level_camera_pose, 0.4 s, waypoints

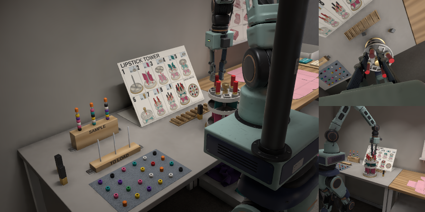R 226 440 1200, -1 100 0, 90 1 43, 30. Base. Camera 1408, -1 43 90, 100 3 0
R556610550499600500590501543030 B500500500

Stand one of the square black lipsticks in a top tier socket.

R556604551499600500590501543030
